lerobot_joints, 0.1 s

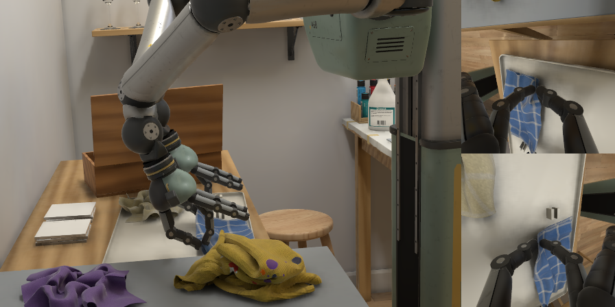R joints 92 16 -126 94 -56 22 -3, 409 -77 46, -37 7 -93, -91 16 38, 1, tips 0 -8 144, 23 103 129, 0 10 146, -23 102 130. L joints 91 16 -126 83 -68 24 -35, 451 147 47, -39 8 -92, 90 -16 -39, 0, tips 0 5 144, 23 -103 129, 0 -12 146, -23 -102 130. Torso joints 746. Base. Camera 666 1471 511, -21 -95 -22, -97 22 -5
{"right_j1.pos": 91.9, "right_j2.pos": 16.2, "right_j3.pos": -125.8, "right_j4.pos": 93.8, "right_j5.pos": -55.6, "right_j6.pos": 21.7, "right_j7.pos": -3.5, "right_grip.pos": 1, "right_thumb_x.pos": 0.0, "right_thumb_y.pos": -8.5, "right_thumb_z.pos": 143.9, "right_index_x.pos": 23.0, "right_index_y.pos": 103.0, "right_index_z.pos": 128.7, "right_middle_x.pos": 0.0, "right_middle_y.pos": 9.9, "right_middle_z.pos": 145.9, "right_ring_x.pos": -23.0, "right_ring_y.pos": 101.7, "right_ring_z.pos": 130.1, "left_j1.pos": 91.0, "left_j2.pos": 15.8, "left_j3.pos": -126.1, "left_j4.pos": 83.0, "left_j5.pos": -67.8, "left_j6.pos": 24.1, "left_j7.pos": -35.1, "left_grip.pos": 0, "left_thumb_x.pos": 0.0, "left_thumb_y.pos": 5.5, "left_thumb_z.pos": 143.7, "left_index_x.pos": 23.0, "left_index_y.pos": -102.6, "left_index_z.pos": 129.2, "left_middle_x.pos": 0.0, "left_middle_y.pos": -11.9, "left_middle_z.pos": 146.3, "left_ring_x.pos": -23.0, "left_ring_y.pos": -101.5, "left_ring_z.pos": 130.2, "t1.pos": 745.8, "forward.pos": 0.0, "left.pos": 0.0, "turn_left.pos": 0.0}

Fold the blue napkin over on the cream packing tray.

{"right_j1.pos": 91.4, "right_j2.pos": 15.1, "right_j3.pos": -126.5, "right_j4.pos": 90.2, "right_j5.pos": -55.6, "right_j6.pos": 22.6, "right_j7.pos": -5.5, "right_grip.pos": 0, "right_thumb_x.pos": 0.0, "right_thumb_y.pos": -5.6, "right_thumb_z.pos": 143.6, "right_index_x.pos": 23.0, "right_index_y.pos": 103.0, "right_index_z.pos": 128.6, "right_middle_x.pos": 0.0, "right_middle_y.pos": 4.5, "right_middle_z.pos": 143.9, "right_ring_x.pos": -23.0, "right_ring_y.pos": 103.6, "right_ring_z.pos": 128.0, "left_j1.pos": 90.2, "left_j2.pos": 13.5, "left_j3.pos": -126.9, "left_j4.pos": 78.2, "left_j5.pos": -67.6, "left_j6.pos": 25.5, "left_j7.pos": -37.2, "left_grip.pos": 0, "left_thumb_x.pos": 0.0, "left_thumb_y.pos": 1.5, "left_thumb_z.pos": 141.8, "left_index_x.pos": 23.0, "left_index_y.pos": -102.6, "left_index_z.pos": 129.3, "left_middle_x.pos": 0.0, "left_middle_y.pos": -6.3, "left_middle_z.pos": 144.8, "left_ring_x.pos": -23.0, "left_ring_y.pos": -103.3, "left_ring_z.pos": 128.4, "t1.pos": 745.8, "forward.pos": 0.0, "left.pos": 0.0, "turn_left.pos": 0.0}
